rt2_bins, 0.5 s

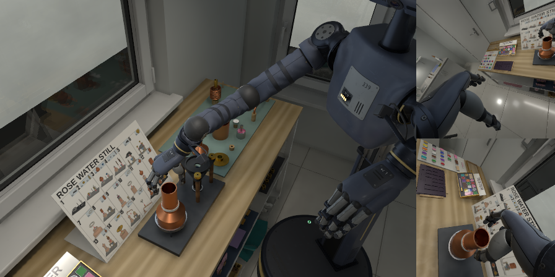R 678 -76 230, -1 0 -100, 100 4 -1, 69, tips 14 5 125, 24 89 126, 6 88 125, -10 40 66, -22 39 59. L 410 351 521, 0 0 -100, -100 0 0, 96, tips 15 12 123, 21 -106 124, 4 -106 125, -13 -107 122, -28 -104 102. Base. Camera 810 645 1077, -26 -70 -66, -94 33 2

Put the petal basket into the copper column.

0 126 125 194 128 128 133 178 129 144 128 128 110 128 128 110 128 128 128 128 128 128 128 128 128 128 128 128 128 0 128 128 128 128 128 128 128 128 128 128 128 128 128 128 128 128 128 128
